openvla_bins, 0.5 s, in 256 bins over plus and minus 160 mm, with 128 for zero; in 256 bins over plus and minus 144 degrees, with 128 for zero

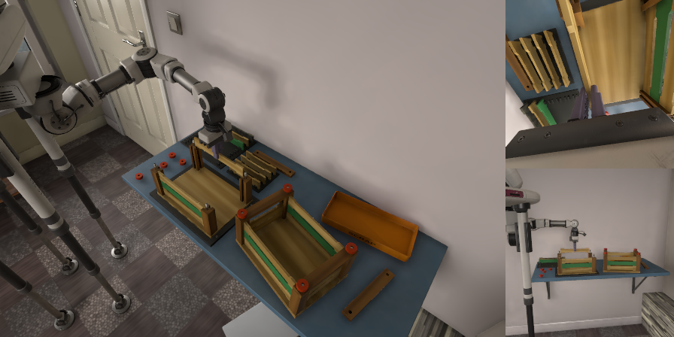R -126 -52 1062, 0 71 70, -66 53 -54, 7. Base. Camera 873, 1 -71 -70

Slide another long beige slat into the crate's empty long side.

128 133 134 128 128 128 0 128 128 128
